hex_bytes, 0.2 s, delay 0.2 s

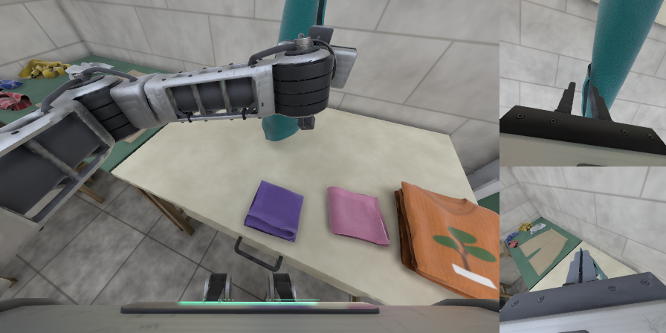R 116 -112 470, -39 47 79, 90 1 44, 3. L 136 121 382, 37 14 92, -93 0 38, 28. Base. Head 0 52. Camera 1237, 0 79 62, 100 0 0

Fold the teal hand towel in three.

800800800800800800FAC803800805800800800C0F800800800800800
